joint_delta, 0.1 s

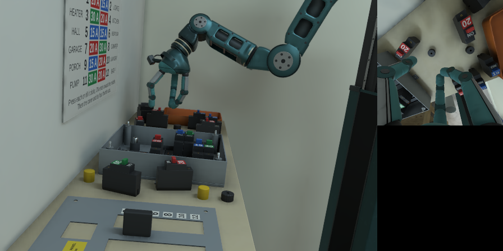R joints 25 15 98 28 -82 140, 490 -130 103, 1 1 -100, -94 -33 -2, 36, tips 0 -62 152, 8 4 153, -8 4 152. Torso joints 800. Base. Camera 605 980 300, -15 -96 -23, -99 13 10

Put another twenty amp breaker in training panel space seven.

R524509486462533550499t500500500i499499500m501500500 B500500500
